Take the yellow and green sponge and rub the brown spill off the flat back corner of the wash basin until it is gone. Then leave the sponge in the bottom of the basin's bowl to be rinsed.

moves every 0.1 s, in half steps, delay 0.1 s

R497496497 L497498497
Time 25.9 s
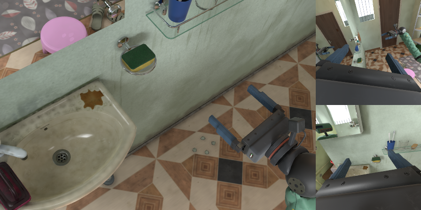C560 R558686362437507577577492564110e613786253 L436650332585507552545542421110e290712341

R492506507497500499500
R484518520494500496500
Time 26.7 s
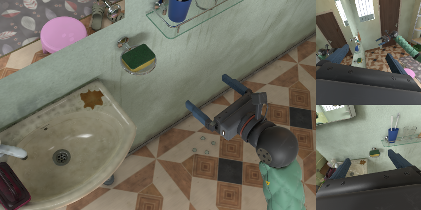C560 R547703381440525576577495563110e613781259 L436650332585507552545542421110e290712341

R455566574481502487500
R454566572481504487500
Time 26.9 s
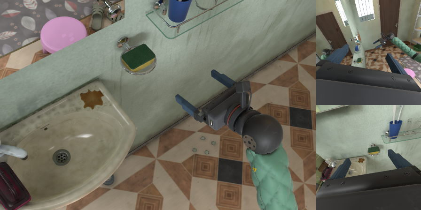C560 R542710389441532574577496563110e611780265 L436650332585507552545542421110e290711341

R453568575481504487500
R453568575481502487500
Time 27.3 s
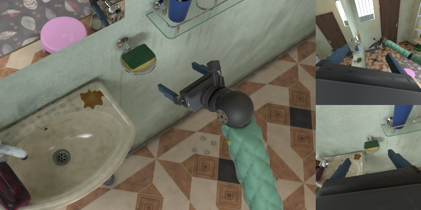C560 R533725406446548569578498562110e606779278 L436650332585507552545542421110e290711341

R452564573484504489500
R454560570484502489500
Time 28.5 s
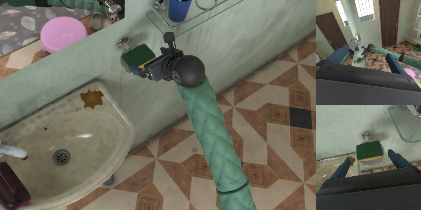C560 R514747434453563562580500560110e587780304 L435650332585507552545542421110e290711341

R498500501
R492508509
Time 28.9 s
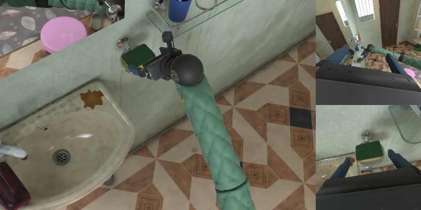C560 R513749436454564562580500560110e586780305 L436650332585507552545542421110e290711341

R470536535
R473532532
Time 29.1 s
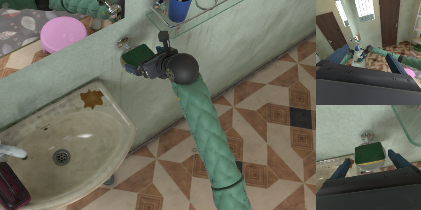C560 R511753439454564561580500560110e584781307 L436650332585507552545542421110e290711341

R482522523
R490508508
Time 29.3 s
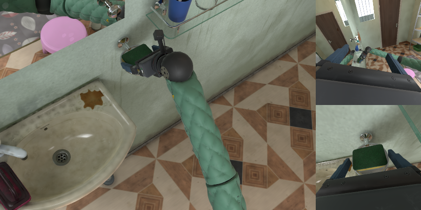C560 R508756443454564561580500560110e581782309 L435650332585507552545542421110e290711341

R498500501
hold
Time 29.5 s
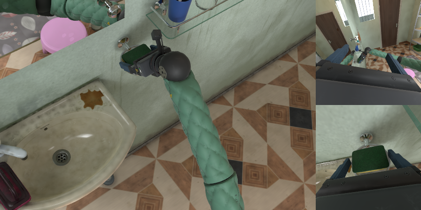C560 R507757444454564561580500560110e580782309 L435650332585507552545542421110e290711341

R501496497501500502460
R501498497
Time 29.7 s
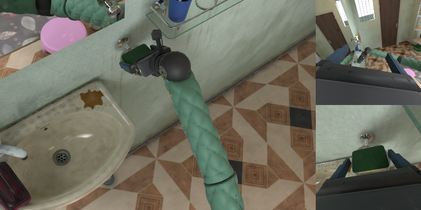C560 R507757444454564562580500560110e580782310 L435650332585507552545542421110e290711341

hold
hold
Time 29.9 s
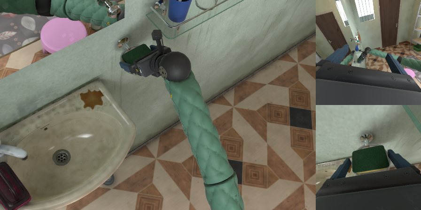C560 R507757444453563562580500561101e580783309 L435650332585507552545542421110e290711341

hold
R510500505
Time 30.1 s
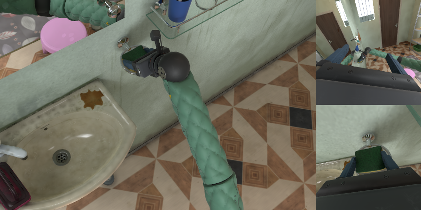C560 R506757443453563561579500561071e580783309 L435650331585507552545542421110e290711341

L506498498
hold
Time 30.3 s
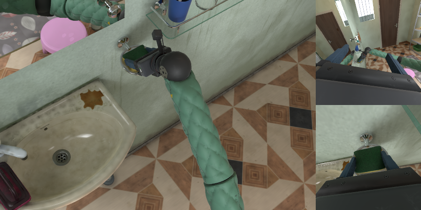C560 R507757444453563561580501560071e580783309 L436651332585507552545542421110e290711341

R499496496
hold
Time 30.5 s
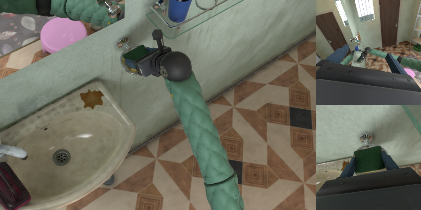C560 R507757444453563562580500560071e580783309 L436650332585507552545542421110e290711341

L501498497
R501494496
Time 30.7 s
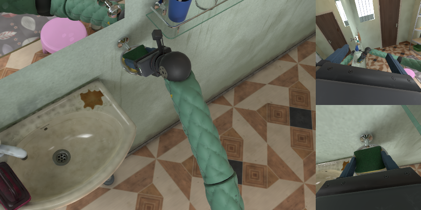C560 R507757444453563562580500560071e580783309 L435650332585507552545542421110e290711341

R500476494
R493458485e489490516
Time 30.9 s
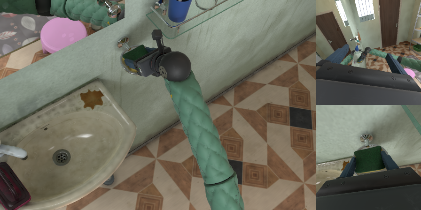C560 R507757444453563562580500560071e580783309 L435650332585507552545542421110e290711341

R468450468
R442458452
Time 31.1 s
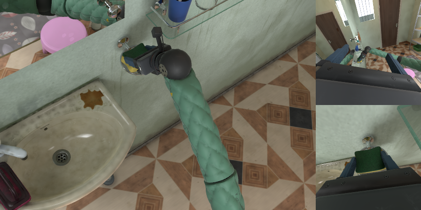C560 R506752442453563562580500560071e580781310 L436650332585507552545542421110e290711341

R425476440
R413494436
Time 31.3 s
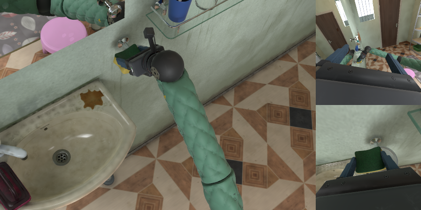C560 R499748437453563562580500560071e579781311 L435650332585507552545542421110e290711341

R411510435
R417520439500500500500
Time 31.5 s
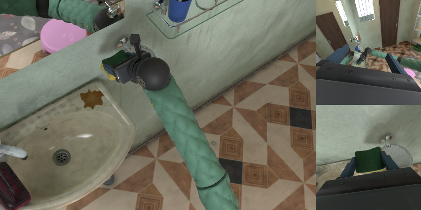C560 R489748430453563562580500560071e578782311 L435650332585507552545542421110e290711341

R422542444
R432564455
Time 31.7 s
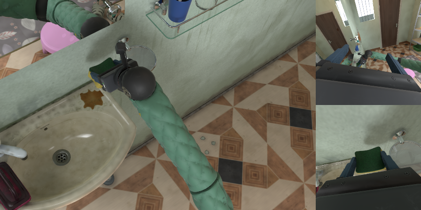C560 R480752424454563562580500560071e576785311 L435650332585507552545542421110e290711341

R449584468e473558477
R466596480e478558472
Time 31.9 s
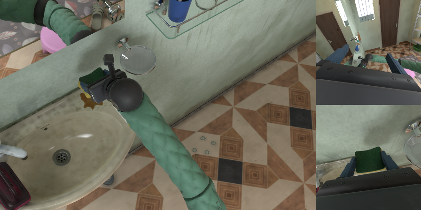C560 R473760420454563562580500560071e574790309 L435650332585507552545542421110e290711341

R477600487e483556468
R482596489
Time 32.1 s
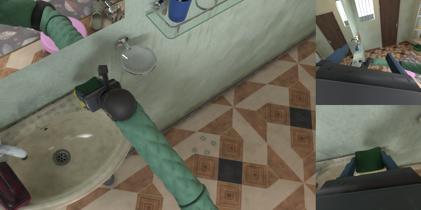C560 R470770418454563562580500560071e572796306 L435650332585507552545542421110e290711341

R485576492
R490548495
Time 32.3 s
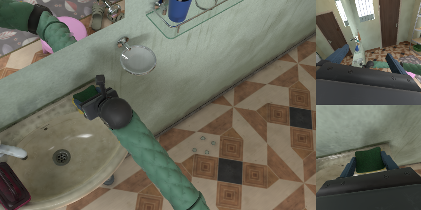C560 R468781417453563562580500560071e571802302 L435650332585507552545542421110e290711341

R497524497
hold
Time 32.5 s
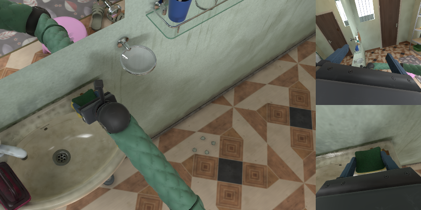C560 R467785417453563562580500560071e570804300 L435650332585507552545542421110e290711341

hold
hold
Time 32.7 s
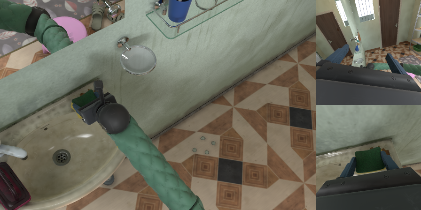C560 R467786417453563562580500560071e570805300 L435650332585507552545542421110e290711341

hold
R501496497
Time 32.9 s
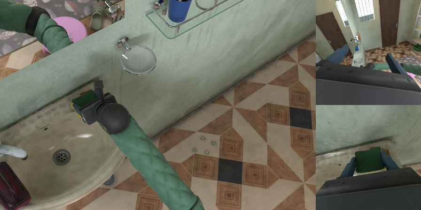C560 R467786417453563562580500560071e570805300 L435650332585507552545542421110e290711341

R503494495
hold
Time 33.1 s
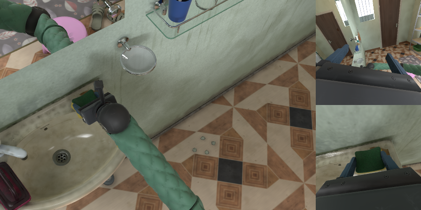C560 R467785417453563562580500560071e570805300 L435650332585507552545542421110e290711341

hold
hold
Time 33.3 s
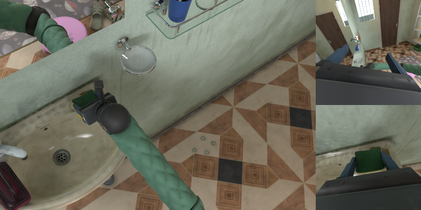C560 R467785417453563562580500560071e570805300 L435650332585507552545542421110e290711341

R504510499
R504522501
